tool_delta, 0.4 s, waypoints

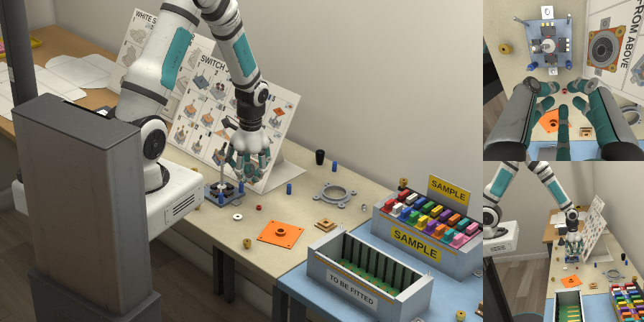R 22 1139 1809, -2 100 1, 98 3 -22, 32, tips 0 -24 146, 22 -8 146, 14 19 146, -14 19 147, -23 -8 147. Base. Camera 2034, 0 52 86, 100 0 0

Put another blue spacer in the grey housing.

R531569504503503422501t500500500i500500500m500500500r500500500l500500500 B500500500
